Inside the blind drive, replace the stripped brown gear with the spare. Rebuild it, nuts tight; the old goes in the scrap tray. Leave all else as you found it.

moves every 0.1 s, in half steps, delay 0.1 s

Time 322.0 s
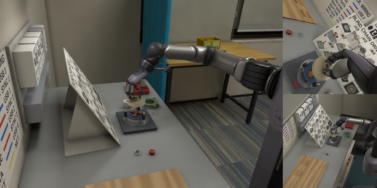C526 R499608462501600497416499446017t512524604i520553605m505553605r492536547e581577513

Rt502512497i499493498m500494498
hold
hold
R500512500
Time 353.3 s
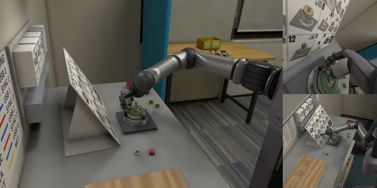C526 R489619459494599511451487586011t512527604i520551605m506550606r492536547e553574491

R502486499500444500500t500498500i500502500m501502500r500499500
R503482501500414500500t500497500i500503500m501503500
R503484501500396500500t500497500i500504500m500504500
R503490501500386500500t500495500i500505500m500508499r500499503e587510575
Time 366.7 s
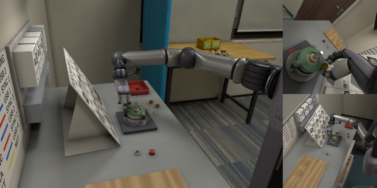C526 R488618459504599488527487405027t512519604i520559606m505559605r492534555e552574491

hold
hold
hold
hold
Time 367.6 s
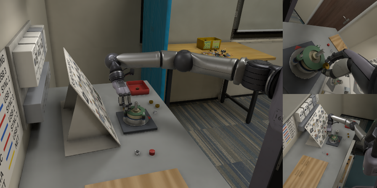C526 R488619459505599488539487409017t512523605i520553606m505554605r492534555e547575482

R502498499501506502500i499498499m500495500
R502498499500524500500t500504499i499495498m500498499
R503500501500546500500t501512496i498491497m500495497r500500499
R504500500500576500500t502520492i498488496m500491495r500500497
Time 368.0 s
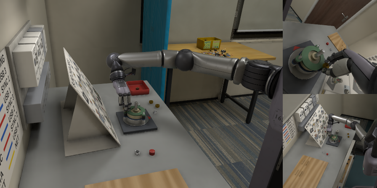C526 R488619459504599488531487406014t512525605i521551606m505551606r492534555e548575485

R504500500500600500500t503521492i497487496m499490495
R504498500500616500500
R504498498498622501500i497488495m499489495r500500498
R504498498498618501500i497487495r500500498
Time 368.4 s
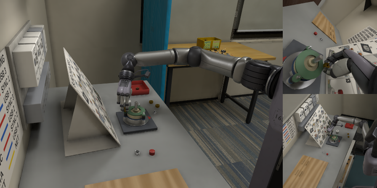C526 R488619459498599489475489404010t511528604i521550606m504551605r492534552e562575501

R503498496498614501500r500500498
R503498496499608503500
R503498496499604503500m500490496r500500498
R503498496499604503500
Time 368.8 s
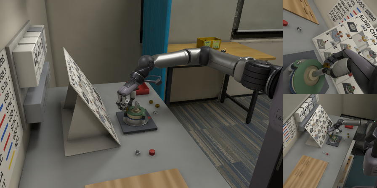C526 R489619459491599493420489441010t511528604i521550606m504551605r492534550e575577510

R503498496499608503500
R500498496499614503500t506518493r500501499
R500498496499620503500
R498496496501622502500
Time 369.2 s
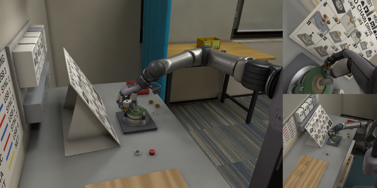C526 R489619459488599500401488501010t511528604i521550606m504551605r492534548e575576510

R498496496501624502500
R498498496503618501500t504519493r500501499
R501498497503604501500
R501496497502582499500
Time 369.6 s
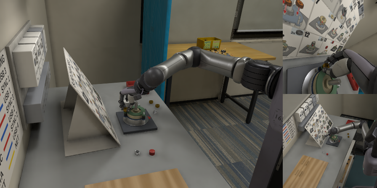C526 R488619459490599507425488565010t512527604i520549606m504550605r492535548e561575500

R502496499502550499500e464504460
hold
hold
R502496499500502500500
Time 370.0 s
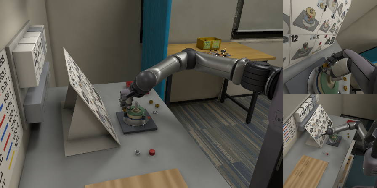C526 R488619459493599511447487584010t512527604i520549606m504550605r492535547e554575492

hold
hold
R502498499500498500500t502513496i498492497m500494497
R502496499500494500500t501503499i500498499m500499499
R504492498500472500500t500499500i500501500m500501500
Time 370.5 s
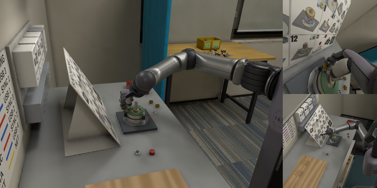C526 R488619459493599510448488584010t512527604i520549606m504550605r492535547e553575492

R504488500500444500500t500498500i500502500m500502500
R504484500500416500500t500497500i499503500m500503500
R504484503500396500500t500495500i500507500m500505500r500500501e579500572
R504490503500386500500t501494500i500508500m501506500r500499504e585500571
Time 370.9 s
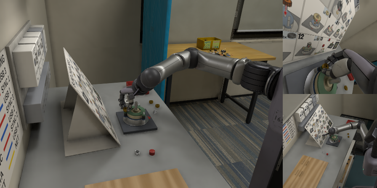C526 R488618459491599508427488567016t512524604i520552606m504553605r492535547e559576498

R503494501500382500500t501497500e586498564
R503498501498382501500r500499505
R503498501498384501500i500500499r500499505
R501498502498388501500
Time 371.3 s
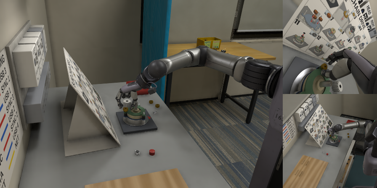C526 R489617459489599501401489505027t513519604i520559606m505558605r492534551e573576509

R499496503498394501500
R497498504498396501500
R497498504496394502500t499499500
R497496499496390502500
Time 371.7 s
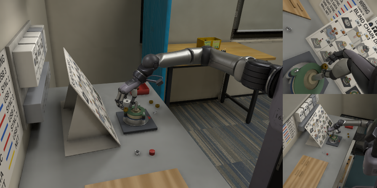C526 R489617459491599494418489444026t513520604i520559605m505558605r492534555e577576511

R496496497496386502500
R498498496498382501500
R498502496499380503500e399486417
R498508496499384503500
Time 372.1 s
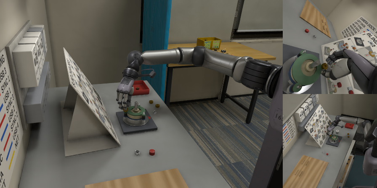C526 R488617460498599489470488405026t513520604i520559605m505558605r492534555e566575504

R498512496498396501500
R500510496500420500500
R503506496500452500500
hold
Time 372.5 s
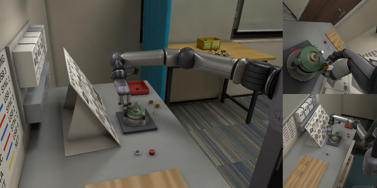C526 R488619459504599488531487406026t513520604i520559605m505558605r492534555e549574486

hold
hold
hold
R501498497502502499500t500505500i500496500m500495500
R502498499500504500500
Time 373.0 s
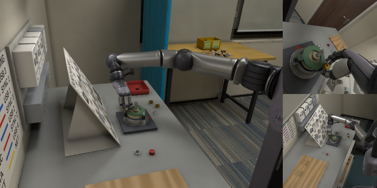C526 R488619459505599488540487409026t513520604i520559605m505558605r492534555e547574483

R502498499500504500500m500495500
R502498499500504500500t500504500i500496500m500495500
R502498499500504500500t500504500i500496500m500495500
R502498499500506500500t500504500m500494500
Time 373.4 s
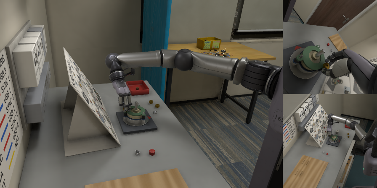C526 R488619459505599488538487408016t513525604i520554605m505553606r492534555e547574483

R502498499500524500500t500499500m500500499
R502500499500546500500t500508497i499497499m500496497
R503500501500576500500t501516494i498494498m500493496r500500498
R504498500500600500500t502522492i498491497m500490496
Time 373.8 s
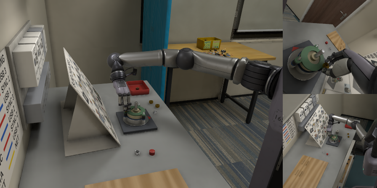C526 R488619459504599488526487404014t513525605i521552605m505551605r492534555e551574488

R506498499500616500500t503520493i498490497m500490496r500500497
R506498499501620502500
R505498497499618503500i498490496r500500498
R505498497499612503500m499489495r500500498
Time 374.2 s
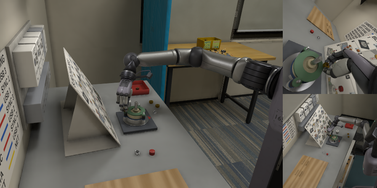C526 R488620459497599489464489407011t512528604i520552605m506550605r492534552e567577505

R504498496498608501500
R504498496498604501500r500500498
R504498494498604501500
R504498494501608502500t505519493r500501498
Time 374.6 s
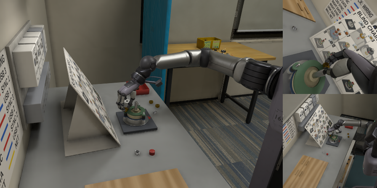C526 R488619459491599494415489448011t511528604i520552605m505550605r492534550e577579511

R502498495501614502500
R499496494502618504500
R499496494502622504500t504518493r500501499
R497496495501624502500
